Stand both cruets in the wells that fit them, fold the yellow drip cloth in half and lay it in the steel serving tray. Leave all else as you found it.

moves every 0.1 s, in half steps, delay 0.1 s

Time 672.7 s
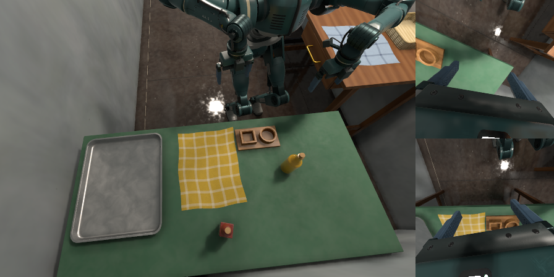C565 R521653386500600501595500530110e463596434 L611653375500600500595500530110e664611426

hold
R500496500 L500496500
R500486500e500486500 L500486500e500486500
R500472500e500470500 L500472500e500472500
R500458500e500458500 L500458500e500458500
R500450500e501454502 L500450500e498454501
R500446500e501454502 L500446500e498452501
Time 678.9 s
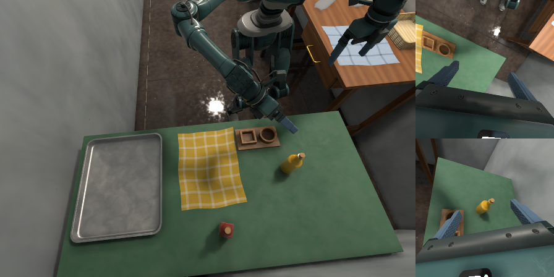C565 R556641326567571478534445423110e479599400 L611618375500600500595500530110e664576426

R445548494478458572500e530470480
R437532488482462567500e530468480
R432518485486468564500
R433504482487474559500
R438496483491478552500
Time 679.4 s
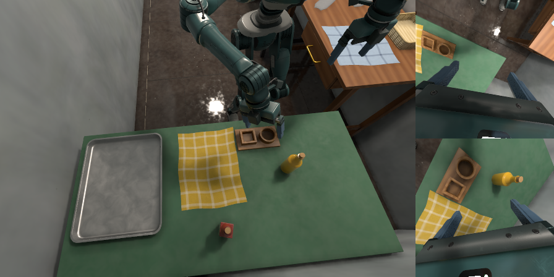C565 R540648322522595480582470451110e486591396 L611618375500600500595500530110e664576426

R444490484493480545500
R451488486496484538500
R460486490496488530500
R469486492496492524500
R480492495498496515500
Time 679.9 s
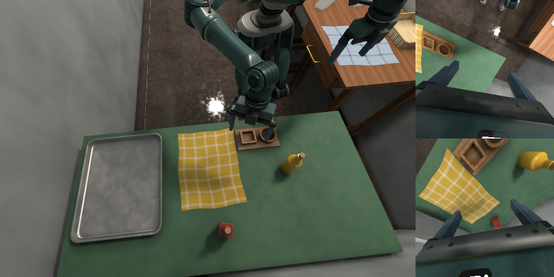C565 R527645319494597476593497464110e489587394 L611618375500600500596500530110e664576426

R491496496500498508500
hold
hold
R500500500
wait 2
B502497501
B504492503
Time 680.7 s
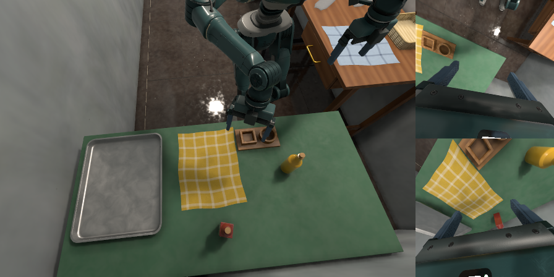C565 R526645319491597476593500465110e490587394 L611618375500600500595500530110e664576425

B507487505
B509483506
B511479508
B513475510
B515472511
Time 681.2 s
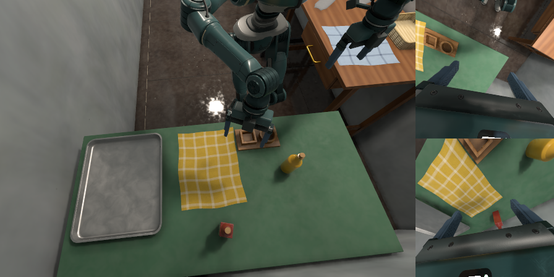C565 R524644311491597476594500467110e485587384 L607618369500600500595500532110e658576420

B516469512
B518466513
B519464513
B520463514
B520462515
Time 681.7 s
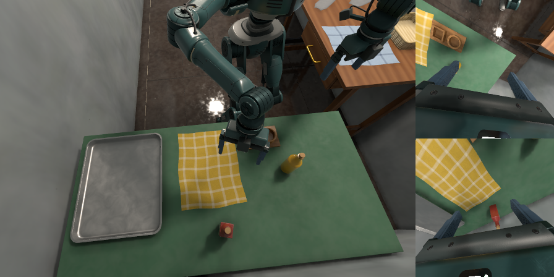C565 R518645294492597476596500471110e476587365 L598618356500600500593500536110e647576409

B521461515
B521461515
B521462514
B520463514
B518465513
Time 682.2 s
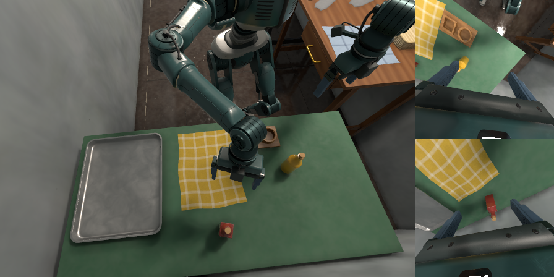C565 R513645275494597475597500476110e467587343 L590618341500600500591500541110e636576397

B517466513
B516469512
B515473511
B513477509
B511480507
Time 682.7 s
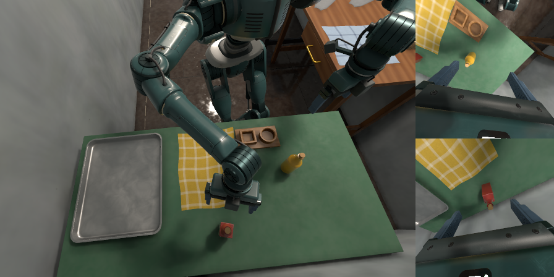C565 R509645259495597475598500480110e461587326 L583618328500600500589500545110e627576387

B508484506
B506488505
B503493503
hold
hold
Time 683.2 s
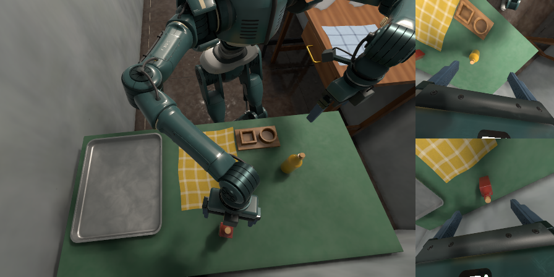C565 R508645253495597475598500482110e459587320 L581619323500600500589500547110e624576383

hold
hold
hold
R500502500500500500464 L504510509500492500460
R501506498 L514524521500482500460
